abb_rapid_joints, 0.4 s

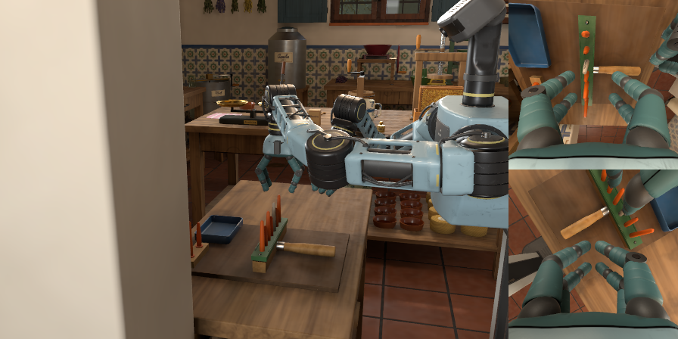R joints 39 44 -31 138 69 -102 98, 387 -115 164, 26 34 -91, 86 -51 6, 4, tips 19 -11 131, 19 10 131, -19 11 131, -19 -10 131. L joints 85 -4 -70 65 77 -107 66, 491 -63 184, 0 0 -100, -100 0 0, 50, tips 19 33 131, 19 -33 131, -19 -33 131, -19 33 131. Torso joints 649. Base. Camera 270 1165 579, 22 -94 -27, -97 -23 -1
T_ROB_R: MoveAbsJ [38.6,44.2,-30.7,138.2,68.7,-102.0,97.5], vmax, fine, tool0;
T_ROB_R: g_MoveTo 4.4;
T_ROB_R: Set_thumb [18.6,-10.5,131.3];
T_ROB_R: Set_index [18.6,10.1,130.6];
T_ROB_R: Set_middle [-18.6,10.7,131.5];
T_ROB_R: Set_ring [-18.6,-10.5,131.5];
T_ROB_L: MoveAbsJ [85.5,-3.6,-69.6,65.0,76.6,-106.5,66.0], vmax, fine, tool0;
T_ROB_L: g_MoveTo 49.8;
T_ROB_L: Set_thumb [18.6,33.1,131.1];
T_ROB_L: Set_index [18.6,-32.9,131.3];
T_ROB_L: Set_middle [-18.6,-32.9,131.3];
T_ROB_L: Set_ring [-18.6,32.8,131.3];
Set_torso [648.7];
Set_base [0.0,0.0,0.0];

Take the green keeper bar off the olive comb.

T_ROB_R: MoveAbsJ [38.2,44.6,-30.3,138.8,69.0,-101.9,97.6], vmax, fine, tool0;
T_ROB_R: g_MoveTo 4.8;
T_ROB_R: Set_thumb [18.6,-10.2,131.0];
T_ROB_R: Set_index [18.6,9.6,130.6];
T_ROB_R: Set_middle [-18.6,10.9,131.0];
T_ROB_R: Set_ring [-18.6,-9.9,130.7];
T_ROB_L: MoveAbsJ [85.5,-3.7,-69.6,65.3,76.7,-106.6,66.4], vmax, fine, tool0;
T_ROB_L: g_MoveTo 50.2;
T_ROB_L: Set_thumb [18.6,33.3,131.1];
T_ROB_L: Set_index [18.6,-33.2,131.3];
T_ROB_L: Set_middle [-18.6,-33.2,131.3];
T_ROB_L: Set_ring [-18.6,33.2,131.3];
Set_base [26.7,41.6,-1.8];
